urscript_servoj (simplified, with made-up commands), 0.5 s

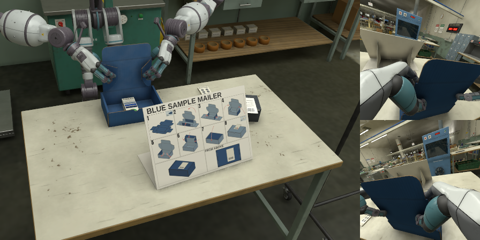R joints 52 56 -61 118 39 -32 82, 618 -70 164, 1 72 -69, 100 0 2, 7, tips 21 46 150, 30 73 153, 6 75 153. L joints 43 53 -49 116 47 -36 69, 630 85 164, 1 -72 -69, -100 0 -2, 31, tips 21 -33 153, 30 -85 155, 6 -85 154. Torso joints 532. Base. Camera 1964 -326 1019, -71 32 -62, 35 93 8
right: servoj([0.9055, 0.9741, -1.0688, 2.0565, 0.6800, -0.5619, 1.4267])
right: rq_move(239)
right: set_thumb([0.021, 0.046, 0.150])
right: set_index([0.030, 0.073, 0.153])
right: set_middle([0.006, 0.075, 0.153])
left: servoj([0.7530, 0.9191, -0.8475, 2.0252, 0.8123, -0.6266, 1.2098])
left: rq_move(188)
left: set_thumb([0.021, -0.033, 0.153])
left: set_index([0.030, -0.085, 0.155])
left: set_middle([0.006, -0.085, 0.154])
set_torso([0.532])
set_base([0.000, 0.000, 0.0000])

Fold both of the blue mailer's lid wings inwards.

right: servoj([0.9061, 0.9722, -1.0685, 2.0567, 0.6788, -0.5636, 1.4271])
right: rq_move(255)
right: set_thumb([0.022, 0.053, 0.149])
right: set_index([0.030, 0.069, 0.152])
right: set_middle([0.006, 0.073, 0.153])
left: servoj([0.7438, 0.9037, -0.8474, 2.0439, 0.7713, -0.6442, 1.2398])
left: rq_move(214)
left: set_thumb([0.022, -0.042, 0.151])
left: set_index([0.030, -0.079, 0.153])
left: set_middle([0.006, -0.082, 0.154])
set_base([0.000, 0.000, 0.0001])
